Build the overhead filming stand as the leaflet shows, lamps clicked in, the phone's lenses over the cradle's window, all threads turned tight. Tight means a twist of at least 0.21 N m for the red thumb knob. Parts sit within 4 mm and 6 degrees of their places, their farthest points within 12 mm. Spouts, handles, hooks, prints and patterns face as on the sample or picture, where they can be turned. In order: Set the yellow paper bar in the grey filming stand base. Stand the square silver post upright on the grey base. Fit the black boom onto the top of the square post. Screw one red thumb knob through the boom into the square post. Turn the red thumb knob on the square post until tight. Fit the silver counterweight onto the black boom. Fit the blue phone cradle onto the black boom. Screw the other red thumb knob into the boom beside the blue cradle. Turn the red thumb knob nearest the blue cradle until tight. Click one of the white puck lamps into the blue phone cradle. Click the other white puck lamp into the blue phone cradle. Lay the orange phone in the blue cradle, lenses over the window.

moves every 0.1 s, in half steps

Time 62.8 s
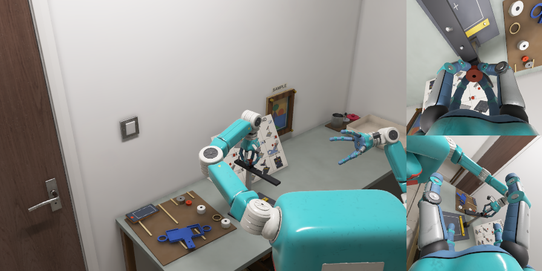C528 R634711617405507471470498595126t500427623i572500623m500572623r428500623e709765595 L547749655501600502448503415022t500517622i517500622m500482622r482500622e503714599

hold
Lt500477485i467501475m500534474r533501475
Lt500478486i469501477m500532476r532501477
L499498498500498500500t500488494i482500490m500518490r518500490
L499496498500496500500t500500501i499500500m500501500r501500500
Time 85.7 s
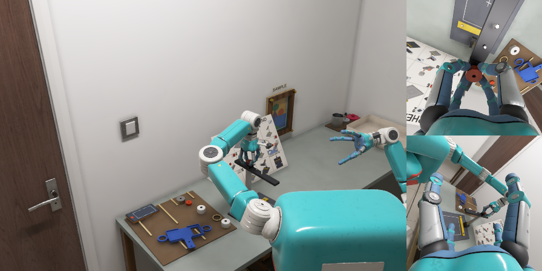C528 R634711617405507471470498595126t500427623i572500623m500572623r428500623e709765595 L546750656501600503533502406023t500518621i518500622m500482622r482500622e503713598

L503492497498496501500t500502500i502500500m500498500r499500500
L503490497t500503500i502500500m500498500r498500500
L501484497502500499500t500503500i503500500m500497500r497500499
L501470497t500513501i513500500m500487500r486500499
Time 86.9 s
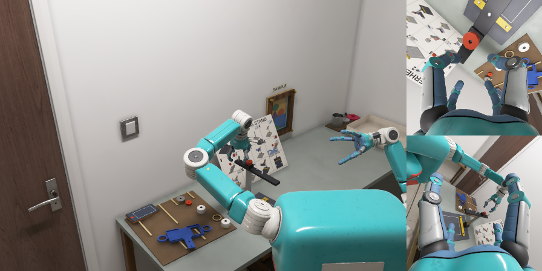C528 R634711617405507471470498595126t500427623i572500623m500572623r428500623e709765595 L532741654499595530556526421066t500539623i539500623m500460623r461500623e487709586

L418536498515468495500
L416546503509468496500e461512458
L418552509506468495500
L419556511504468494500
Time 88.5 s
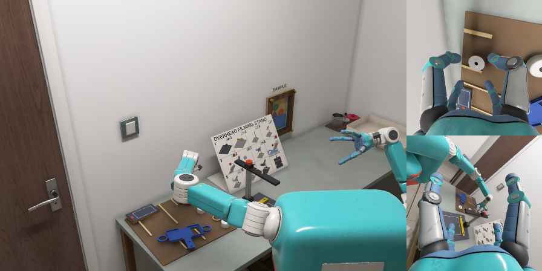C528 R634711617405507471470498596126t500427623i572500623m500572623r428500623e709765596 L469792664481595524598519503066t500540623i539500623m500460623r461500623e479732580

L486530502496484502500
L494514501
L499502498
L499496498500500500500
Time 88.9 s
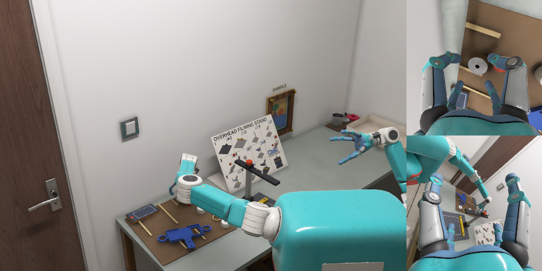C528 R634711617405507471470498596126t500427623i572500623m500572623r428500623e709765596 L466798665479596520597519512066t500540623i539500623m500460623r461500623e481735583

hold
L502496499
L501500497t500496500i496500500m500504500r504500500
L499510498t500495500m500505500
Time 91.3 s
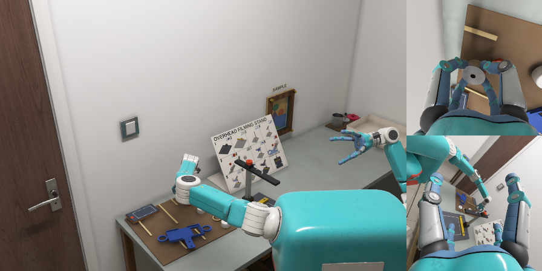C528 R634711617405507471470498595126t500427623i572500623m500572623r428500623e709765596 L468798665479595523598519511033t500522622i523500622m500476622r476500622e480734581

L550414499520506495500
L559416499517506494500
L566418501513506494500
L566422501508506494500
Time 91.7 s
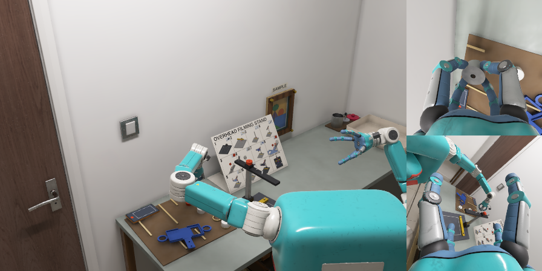C528 R634711617405507471470498595126t500427623i572500623m500572623r428500623e709765596 L482778665484592536599513508033t500522622i523500622m500476622r476500622e475726575

L568424500506504493500
L571424501504504494500
L572424500502504495500e516466515
L573424502500504496500e521466521
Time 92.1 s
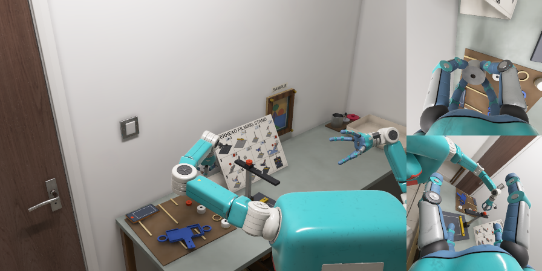C528 R634711617405507470470498595126t500427623i572500623m500572623r428500623e709765596 L498762666490592539599509505033t500522622i523500622m500476622r476500622e477719577

L573424502500504496500
L575426501500502496500
L576432498498502496500
L578432502497502499500i458500466
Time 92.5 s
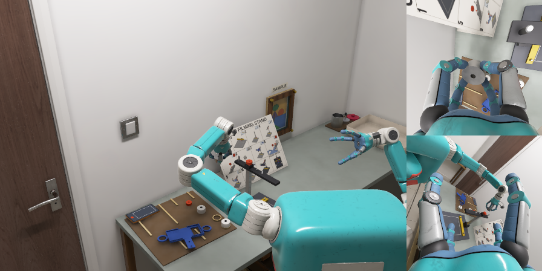C528 R634711617405507471470498595126t500427623i572500623m500572623r428500623e709765595 L514747666493592538600506503033t500522622i523500622m500476622r476500622e483714583

L582438502493500503500
L587448502488498508500
L580472503486496513500
L564494501484492518500
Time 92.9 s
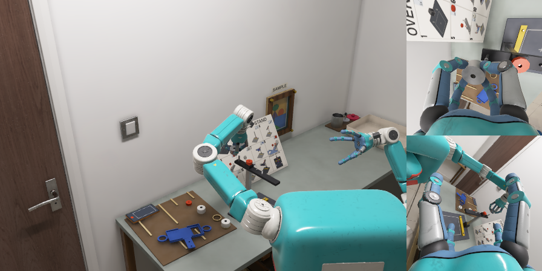C528 R634711617405507471470498595126t500427623i572500623m500572623r428500623e709765595 L532739667485595529599514504033t500522622i523500622m500476622r476500622e497708593

L542508501485494516500
L524510500490496511500
L508506498
L501498497499500503500
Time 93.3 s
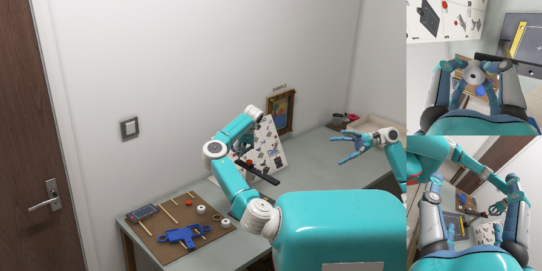C528 R634711617405507471470498595126t500427623i572500623m500572623r428500623e709765595 L536742667478595522598521506033t500522622i523500622m500476622r476500622e506707599

hold
hold
L500500500496500495500
L500506500490500492500
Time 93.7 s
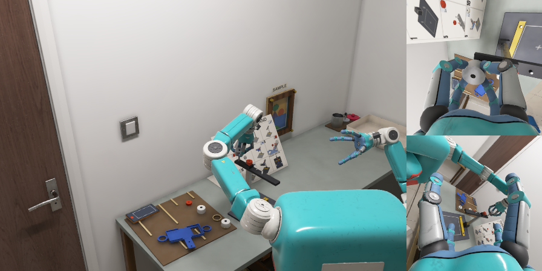C528 R634711617405507471470498595126t500427623i572500623m500572623r428500623e709765595 L536742667480596519598520505033t500522622i523500622m500476622r476500622e507708599

L499508498
L499508498
L499510498i458500467m499544462
L499514498
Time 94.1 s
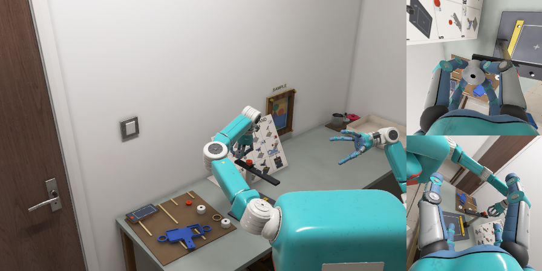C528 R634711617405507471470498595126t500427623i572500623m500572623r428500623e709765595 L536746667481597517598518505033t500522622i523500622m500476622r476500622e507709600

L499518498
L499520498
L501520497
L501516497
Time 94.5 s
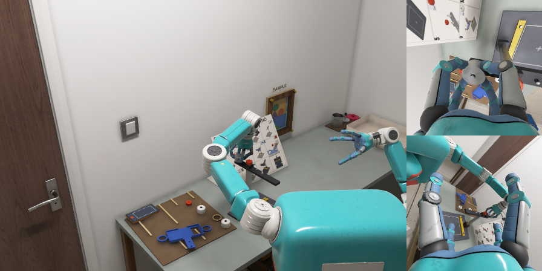C528 R634711617405507471470498595126t500427623i572500623m500572623r428500623e709765595 L536751668481597517598519505033t500522622i523500622m500476622r476500622e506712600

L501506497
hold
hold
L499498498t500482491i475500487m499527485r526500486
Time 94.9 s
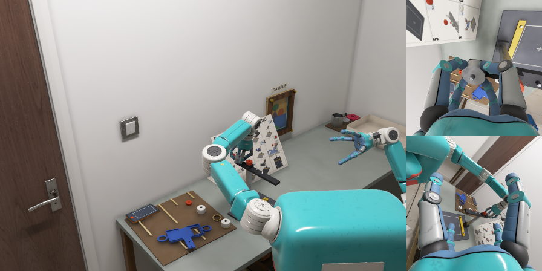C528 R634711617405507471470498595126t500427623i572500623m500572623r428500623e709765595 L536752668481597517598518505033t500522622i523500622m500476622r476500622e505712600

L499496498t500501500i499500500m500501500r501500500
Lt500501500i501500500m500499500r499500500
L501494497t500502500i502500500m500498500r498500500
L501492497t500503500i502500500m500498500r497500500
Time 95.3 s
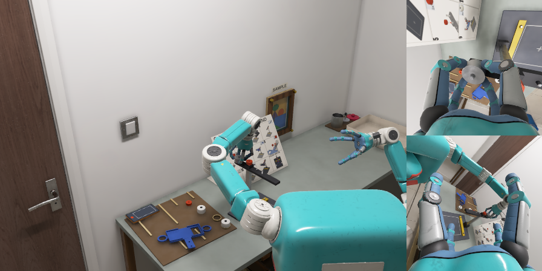C528 R634711617405507471470498595126t500427623i572500623m500572623r428500623e709765595 L536751668481597517598518505039t500526622i526500623m500473623r473500623e505712600

L499486498t500508500i508500500m500493500r492500500
L499470498t500517500i517500500m500484500r484500500
L496456495503498497500t500523500i523500500m500477500r477500500
L484456485510492489500t500527500i527500500m500473500r473500500
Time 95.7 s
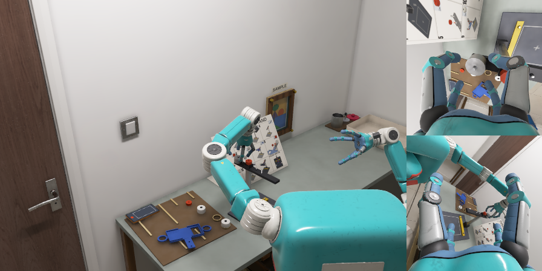C528 R635711617405507471470498595126t500427623i572500623m500572623r428500623e709765595 L536745667483597519598516506076t500545623i544500623m500456623r456500623e506710599

L466462474516488482500t500527500i528500500m500472500r471500500
L446474459519484478500t500521501i525500500m500476500r476500500
L434488447521478479500
L430508438518476485500t500507500
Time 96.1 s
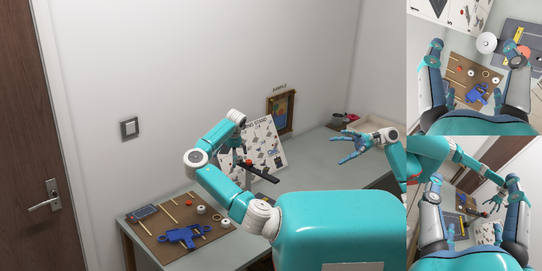C528 R634711617405507471470498595126t500427623i572500623m500572623r428500623e709765595 L523741658493595532598500522126t500570624i572500623m500428623r428500623e488710587

L429524431512474488500r498500500
L432538432507472490500
L434550433502472495500
L440556435500474496500
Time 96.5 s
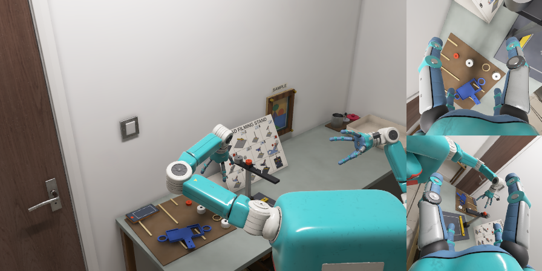C528 R634711617405507470470498595126t500427623i572500623m500572623r428500623e709765595 L509751643492594534591493541126t500573623i573500623m500428623r427500623e473712569

L440560437498474496500
L441560439498472496500
L444562440498472496500
L444564440496474495500
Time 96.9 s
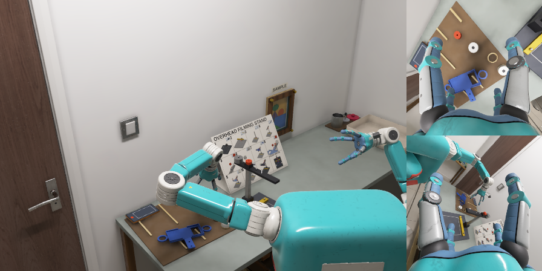C528 R634711617405507470470498595126t500427623i572500623m500572623r428500623e709765595 L496765630488594531580491559126t500573623i573500623m500428623r427500623e466712553

L444564440496474495500
L444564440493472494500
L445564442489472494500
L447564447483474492500
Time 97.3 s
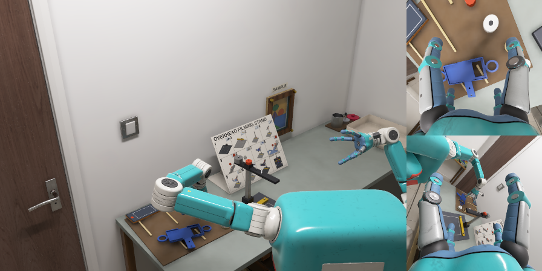C528 R634711617405507471470498595126t500427623i572500623m500572623r428500623e709765595 L483780617486597522565492575126t500573623i573500623m500428623r427500623e464710542

L452562452479474488500
L459558457476476487500
L466552465474480486500
L475546474474482486500
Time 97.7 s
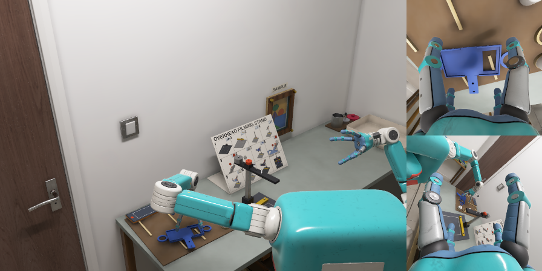C528 R634711617405507471470498596126t500427623i572500623m500572623r428500623e709765595 L475793609495600501551501586126t500573623i573500623m500428623r427500623e463713541

L481538482476484487500
L488530488482488489500
L492520493488492492500
L497510497
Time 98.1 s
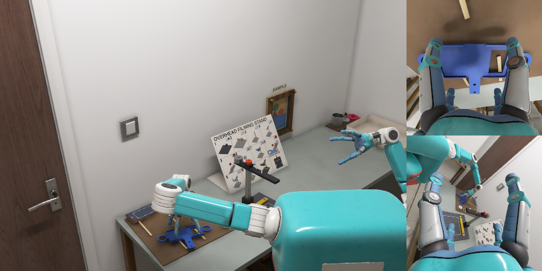C528 R634711617405507471470498596126t500427623i572500623m500572623r428500623e709765595 L473800606503599489544508589126t500573623i573500623m500428623r427500623e463718546

Le502494504
L501496497500500500500
hold
hold
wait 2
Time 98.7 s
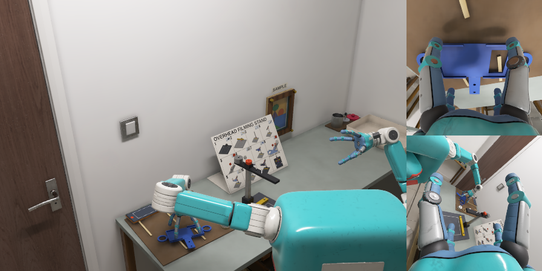C528 R634711617405507471470498595126t500427623i572500623m500572623r428500623e709765595 L473800606503599489544509589126t500573623i573500623m500428623r427500623e463717546

L498498501
hold
hold
hold
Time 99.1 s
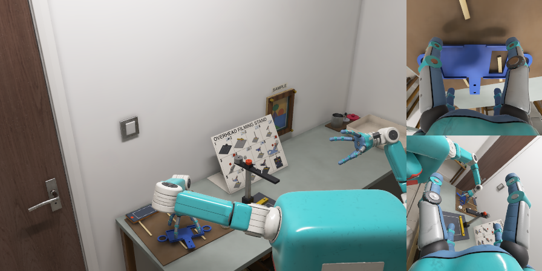C528 R634711617405507471470498595126t500427623i572500623m500572623r428500623e709765595 L473800606503599489544509589126t500573623i573500623m500428623r427500623e463717547

L502508499
L501520497
L501524497
L501520497
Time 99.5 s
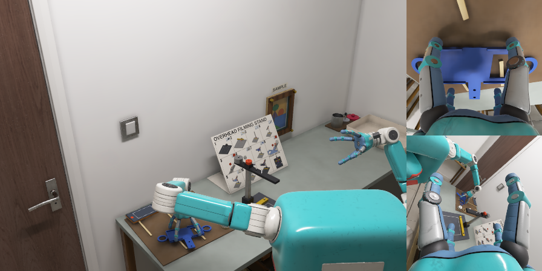C528 R634711617405507471470498595126t500427623i572500623m500572623r428500623e709765595 L473804606503599489544509589126t500573623i573500623m500428623r427500623e463719547

L501514497
L499508498
hold
L500500500
